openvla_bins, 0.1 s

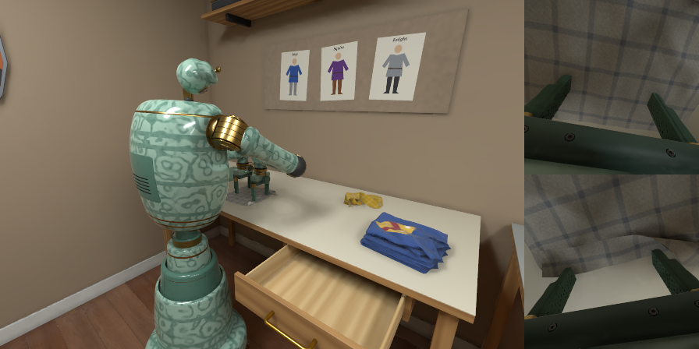R -8 112 1326, 1 96 28, 60 -23 76, 100. L -107 81 1428, 0 96 28, -60 22 -76, 100. Base. Camera 1320, -1 -96 -29

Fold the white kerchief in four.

128 129 128 128 128 128 231 128 129 128 128 128 128 232 128 128 128
